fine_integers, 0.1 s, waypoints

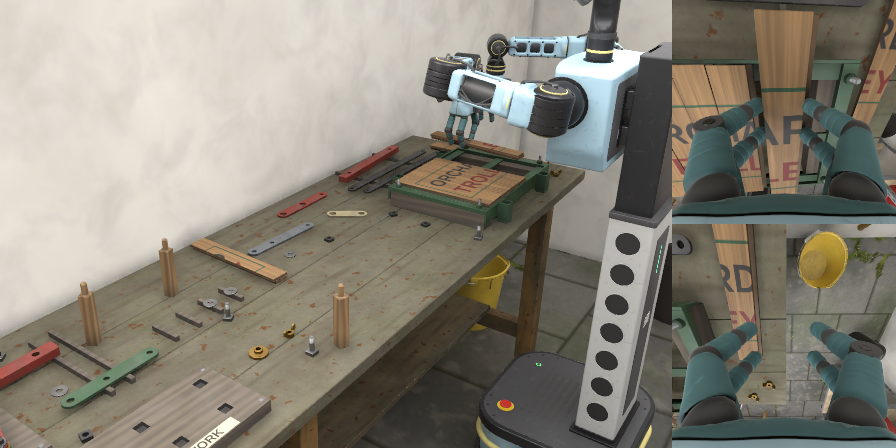R 479 -364 946, 1 1 -100, 1 -100 -1, 54, tips 19 -35 131, 19 35 131, -19 36 131, -19 -35 131. L 444 -94 942, 4 -7 -100, 0 -100 7, 36, tips 19 26 130, 19 -27 131, -19 -27 131, -19 26 130. Base. Camera -458 1694 1593, 55 -72 -42, -80 -60 -1
47890,-36436,94551,-31363,-134,-99,5384,1879,-3517,13117,1857,3487,13078,-1857,3552,13079,-1857,-3459,13051,44443,-9415,94244,30715,27,573,3627,1863,2564,13007,1857,-2682,13066,-1857,-2675,13059,-1857,2568,13016,0,0,0

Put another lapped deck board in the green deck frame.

47959,-36455,94551,-31290,-253,-42,5304,1877,-3558,13022,1857,3495,13071,-1857,3519,13076,-1857,-3493,13054,43558,-9402,93579,30717,27,545,2249,1863,1432,12714,1857,-659,12434,-1857,-643,12418,-1857,435,12272,17,-47,1
